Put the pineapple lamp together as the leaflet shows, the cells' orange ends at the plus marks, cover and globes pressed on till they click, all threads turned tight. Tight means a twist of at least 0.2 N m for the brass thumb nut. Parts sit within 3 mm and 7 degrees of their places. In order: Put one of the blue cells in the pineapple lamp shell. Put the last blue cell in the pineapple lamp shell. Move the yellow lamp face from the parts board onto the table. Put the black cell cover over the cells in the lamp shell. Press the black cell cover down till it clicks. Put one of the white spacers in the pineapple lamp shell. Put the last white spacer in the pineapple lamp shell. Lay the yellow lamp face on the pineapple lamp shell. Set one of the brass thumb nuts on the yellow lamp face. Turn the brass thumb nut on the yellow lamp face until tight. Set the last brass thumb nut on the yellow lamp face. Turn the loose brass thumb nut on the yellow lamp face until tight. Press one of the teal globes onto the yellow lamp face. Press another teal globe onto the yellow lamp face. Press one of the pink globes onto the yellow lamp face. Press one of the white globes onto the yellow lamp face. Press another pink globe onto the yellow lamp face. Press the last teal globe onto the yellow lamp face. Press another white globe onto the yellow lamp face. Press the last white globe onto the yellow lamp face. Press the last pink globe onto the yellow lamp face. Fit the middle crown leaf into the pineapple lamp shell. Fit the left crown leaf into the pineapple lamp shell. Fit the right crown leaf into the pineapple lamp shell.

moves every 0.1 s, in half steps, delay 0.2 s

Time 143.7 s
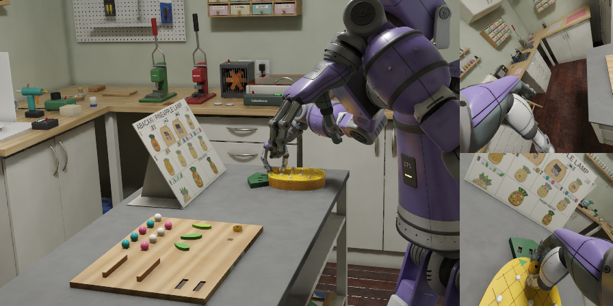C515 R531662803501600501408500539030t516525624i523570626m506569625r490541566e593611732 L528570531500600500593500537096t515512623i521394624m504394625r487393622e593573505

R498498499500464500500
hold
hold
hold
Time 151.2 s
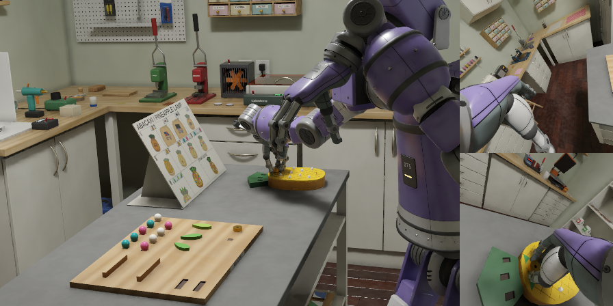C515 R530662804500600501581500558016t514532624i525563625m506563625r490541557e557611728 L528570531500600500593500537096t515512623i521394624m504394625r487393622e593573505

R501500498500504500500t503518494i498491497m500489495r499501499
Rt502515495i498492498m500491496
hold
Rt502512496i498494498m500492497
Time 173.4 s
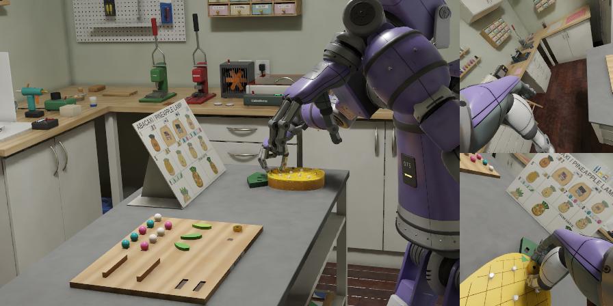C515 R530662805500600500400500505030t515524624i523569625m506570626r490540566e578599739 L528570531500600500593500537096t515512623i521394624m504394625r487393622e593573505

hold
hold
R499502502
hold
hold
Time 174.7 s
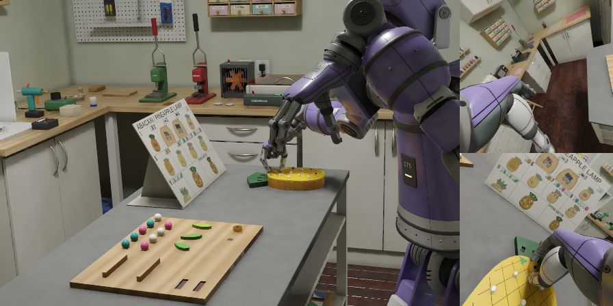C515 R530662804501600500406501534019t514529625i524564626m506563626r490540566e587607735 L528571531500600500593500537096t515512623i521394624m504394625r487393622e593573505

R500500500502608501500t505524491i498488496m500489495r500500497e484556452
R498498499500614500500t505526490i498486495m500488495r500500497
R497498498500612500500r500500497
R498500499501612498500t504525490r500500497
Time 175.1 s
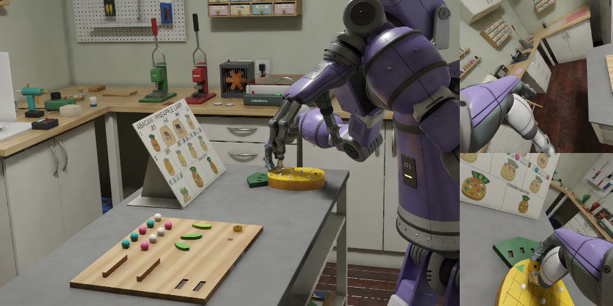C515 R530663804500600500451500587016t514532624i524563625m506562625r490540563e588621725 L528570531500600499593501537096t515512623i521394624m504394625r487393622e593573505

R498498499501612498500t504523491m499489495r500501497
R497498500500612497500t504522492i498487496m499490496r500501497
R497498500500608497500t504521492i498488496
R497498500498600499500t505521493r500501498
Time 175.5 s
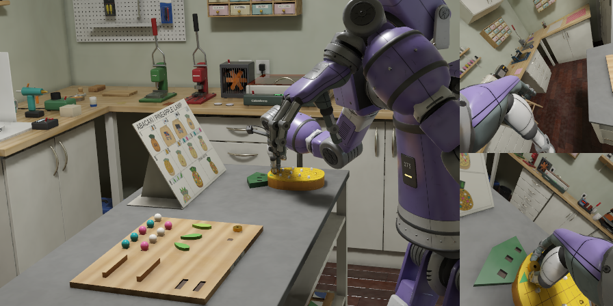C515 R530663804499600500528500596016t514531624i524563625m506561625r490541559e573625720 L528570531500600500593500537096t515512623i521394624m504394625r487393622e593573505

R498498499498576499500t505520493m500491496
R500498500500536497500r500501499
Rt504519494m500491497r500501499
Ri498489497m500492497
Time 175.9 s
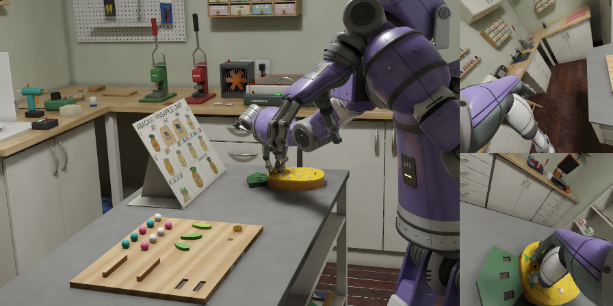C515 R530663804500600500578500562016t514531624i524563625m505561625r490542556e554613725 L528570531500600500593500537096t515512623i521394624m504394625r487393622e593573505

hold
hold
R501498498
Rt504518494m500493497
R501498498t503517494i498490496m500494497
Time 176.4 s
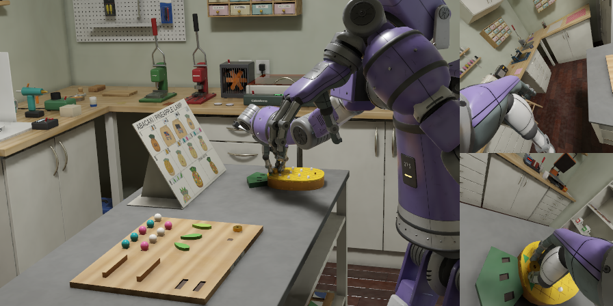C515 R530663804500600500579500562016t515531624i524563625m506561625r490543556e553612725 L528570531500600500593500537096t515512623i521394624m504394625r487393622e593573505

R501498498500502500500t503516495
Ri498490497
Rt503519494i498489497m500493498
R500498500500498500500t502514496i498491498m500495498
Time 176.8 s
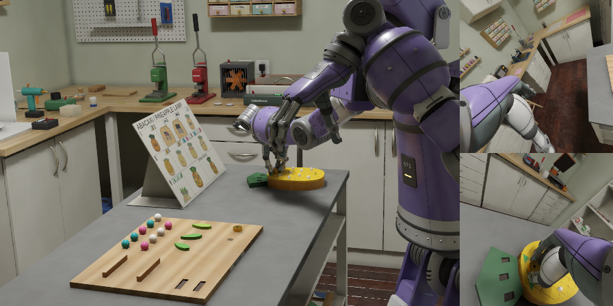C515 R530663804500600500579500561016t515531624i524563625m506561625r490543556e553612725 L528570531500600500593500537096t515512623i521394624m504394625r487393622e593573505

R500498500500494500500t500504499i499497499m500498499
R500498500500480500500t500499500i500500499m500501500
R500498500499444502500t500499500i500501500m500501500
R500500500499408502500t500498500i500502500m500502500
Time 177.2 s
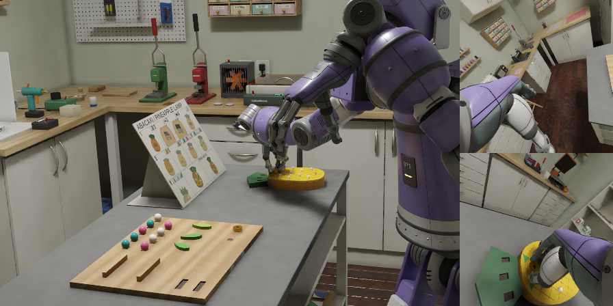C515 R530663804500600500577500564018t515530624i524564626m506561625r490543556e553612725 L528570531500600500593500537096t515512623i521394624m504394625r487393622e593573505

R502500501500390500500t500498500i500502500m500502500e604558481
R502500501500388500500t500496500i500504500m500506500r500499502
R499500502500388500500m500506500r500499505
R499500502499390502500i500501500m501504500r500499506
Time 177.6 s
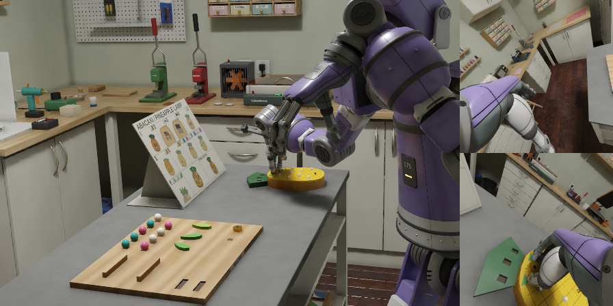C515 R530662804501600500524500597023t516527624i524567625m506565625r490543556e567623721 L528570531500600500593500537096t515512623i521394624m504394625r487393622e593573505

R500502500499388502500r500499505
R502500501499388502500r500499505
R502500501499390502500r500499504
R500500503498396503500
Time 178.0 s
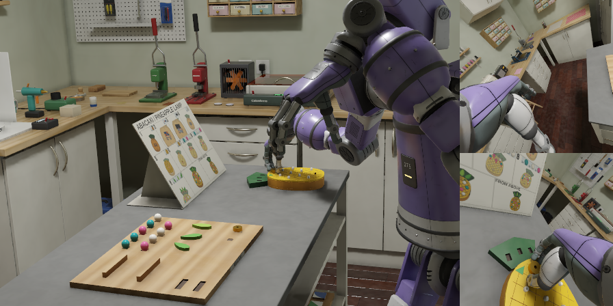C515 R530662804501600500447501585029t516525624i524569626m506569625r490541562e584623723 L528570531500600500593500537096t515512623i521394624m504394625r487393622e593573505

R499500502498412503500
R499500502499426502500
R499500502500434500500
R500500500500448500500
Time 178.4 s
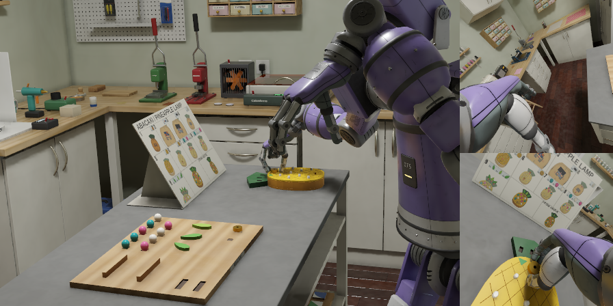C515 R530662804501600500406501533029t516525624i524569625m507569625r490541566e586612732 L528570531500600500593500537096t515512623i521394624m504394625r487393622e593573505

R498498499499472502500
hold
hold
hold
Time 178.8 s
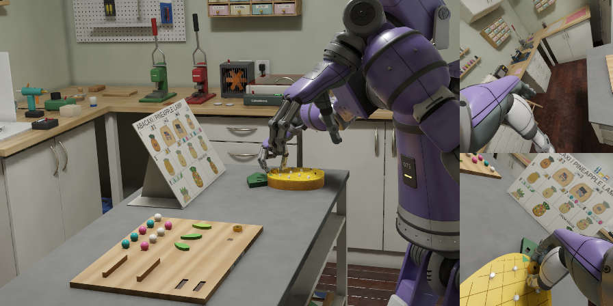C515 R530662804500600500400500504029t516525624i524569625m507569625r490541566e576601739 L528570531500600500593500537096t515512623i521394624m504394625r487393622e593573505

R499502502501508498500t499504500i500495500m500495500
R499504502501516498500
R502504501501540498500t500504500i500494500m500495500
R500500500500562500500t500504500i500495500m500495500
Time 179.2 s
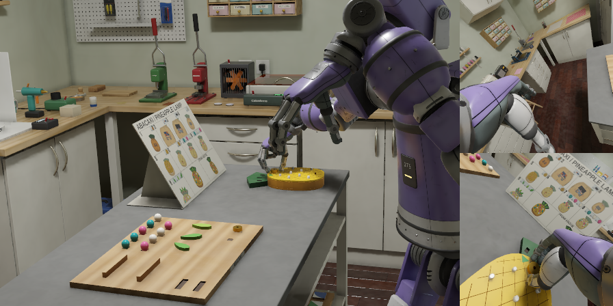C515 R529662804500600500400500507025t515527624i524566626m507567625r490541566e577601738 L528570531500600500593500537096t515512623i521394624m504394625r487393622e593573505

R501500498502576501500t501509497i499495498m500496498
R501500498502590501500t503523492i498489496m499491495r500500497e542560454
R500500497502600501500t505531487i497485494m499487493
R497500498500602503500t505528489i497484494r500500497
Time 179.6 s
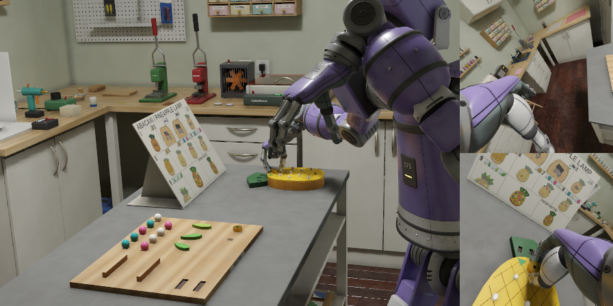C515 R530663804501600501413501550018t514530624i524563625m507562625r490541565e587612732 L528570531500600500593500537096t515512623i521394624m504394625r487393622e593573505

R498498499500604503500t505528489i497483494m499487495r500500497
R497498500502604501500
R497500500500606500500t505526490i497484494m500488495r500500497
R497498500500604500500t506524491i497486495m500490496r500501497
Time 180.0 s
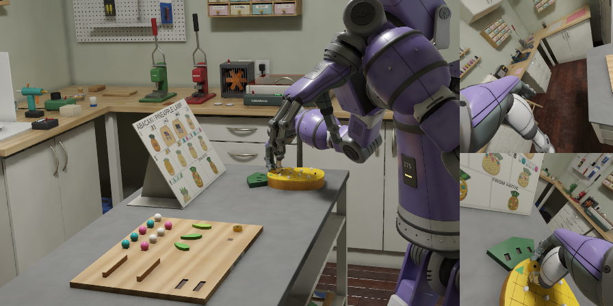C515 R530663804500600500458500591015t513532623i524563625m506562624r490541562e587622724 L528570531500600500593500537096t515512623i521394624m504394625r487393622e593573505

R498500499500604500500t506522492i498487495m500491496
R497500500501606498500t505521493i498488496m500492497r500501498
R497498500500600497500t504520493m500493497r500501498
R497498500498582499500t504519494i498489496
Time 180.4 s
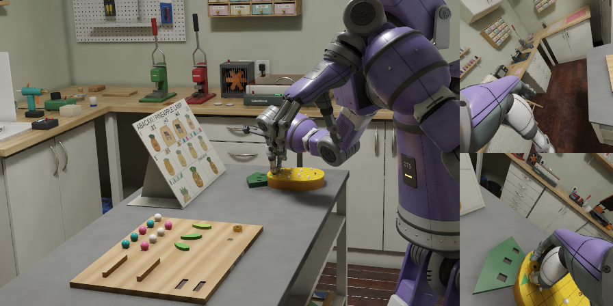C515 R530663804499600501539500592016t514531624i524563625m506561624r490542558e571623722 L528570531500600500593500537096t515512623i521394624m504394625r487393622e593573505

R498500499498566499500t504518494r500501499
R500500500500558500500
R501498498500540500500t504519494
Rt504521493i498487496m500492497
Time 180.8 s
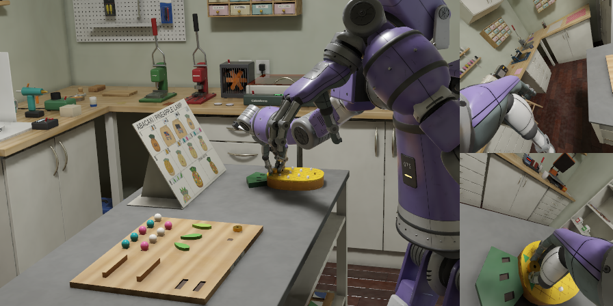C515 R529663804500600501582499558016t514531624i524563625m506561625r490543556e553611726 L528570531500600500593500537096t515512623i521394624m504394625r487393622e593573505

hold
hold
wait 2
R500500500498496499500t503516495i499490497m499494498
R500500500498486499500t501506499i499496499m500498499
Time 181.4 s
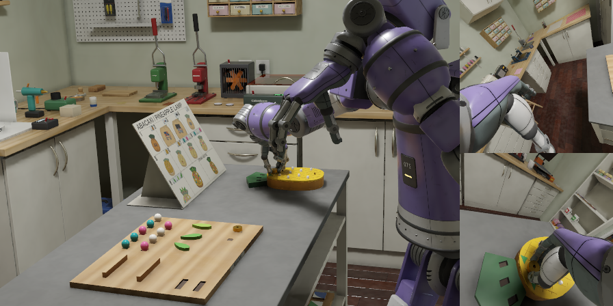C515 R530663804500600501588499547016t515531624i524563625m506561625r490543556e548603728 L528570531500600500593500537096t515512623i521394624m504394625r487393622e593573505

R500500500500462500500t500499500i500501500m500501500
R500500500500440500500
R502500501500430500500t499498500i500501500m500502500
R500502500499414502500t500498500i500502500m500502500
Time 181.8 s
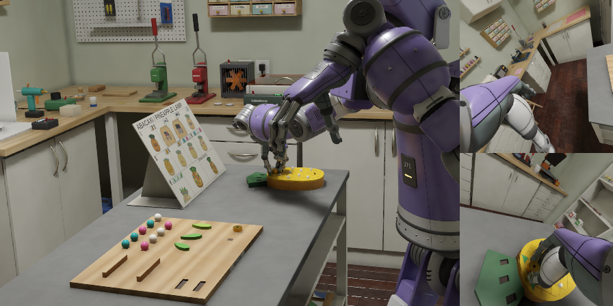C515 R529663804501600500582499557018t515530624i524564626m506562625r490543556e551609727 L528570531500600500593500537096t515512623i521394624m504394625r487393622e593573505

R500502500499396502500t500495500i500504500m500506500r500500501
R500500500500384500500t500496500i500504499m500506500r500498505
R502500501500378500500m500505500r500497506e606512505
R502500501499380502500m500502500r500498506
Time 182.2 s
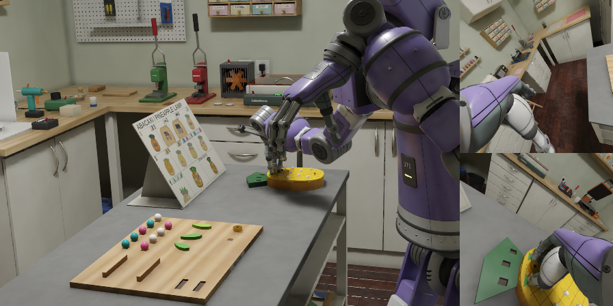C515 R529663804500600500535500594025t515527624i524567626m506566625r490543556e568623722 L528570531500600500593500537096t515512623i521394624m504394625r487393622e593573505

R502500501499380502500i500500501r500499505
R499500502499386502500i500499500m500499500
R499500502499392502500i500499500r500500502
R499500502499402502500
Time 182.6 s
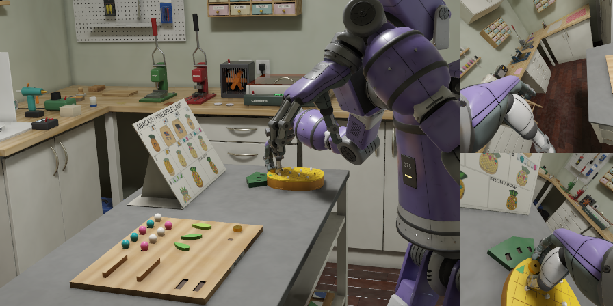C515 R530663804501600500452500588031t515524624i524570625m506570625r490540564e587622724 L528570531500600500593500537096t515512623i521394624m504394625r487393622e593573505

R499500502498420503500
R499500502499432502500e461442540
R499500502500440500500
R499498502500450500500
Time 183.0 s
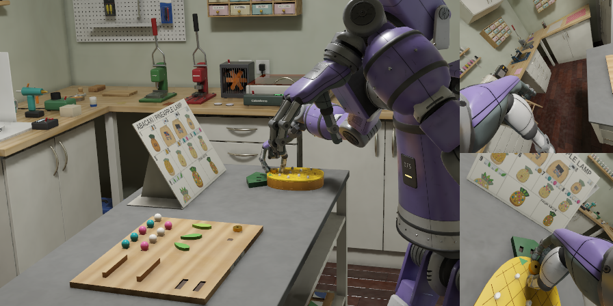C515 R530663804501600501410500543030t515524624i524569625m506569625r490540565e587611733 L528570531500600500593500537096t515512623i521394624m504394625r487393622e593573505

R498500499500472500500
hold
hold
hold
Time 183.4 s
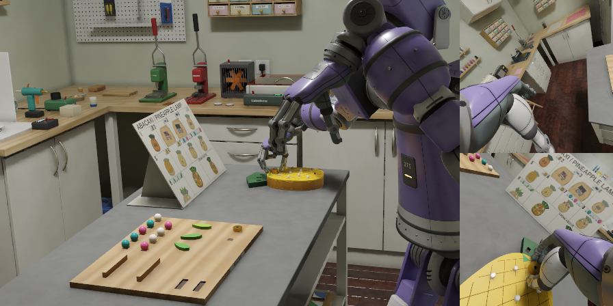C515 R529663804500600500400500504030t515524624i524569625m506569625r490540566e577600739 L528570531500600500593500537096t515512623i521394624m504394625r487393622e593573505

R499498502498506499500t500503500i500496500m500496500
R498496503498516499500t500509500i500495500
R499498504498538499500t500504500i500495500m500495500
R502500501500558500500t500501500i500495500m500495500
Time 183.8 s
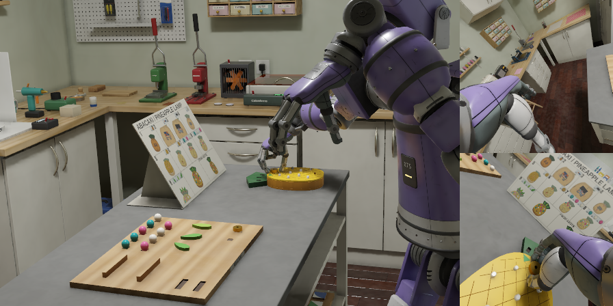C515 R529663804500600500400500505029t515525624i524568625m506568625r490540566e577600739 L528570531500600500593500537096t515512623i521394624m504394625r487393622e593573505

R501500498502570501500i500498500m500498500
R501500498502582501500t502515496i499494498m500495498r500500499
R501502498499594502500t503529489i498488495m499489494r500500497e533546465
R498502499500598503500t504533486i497484494m499484492
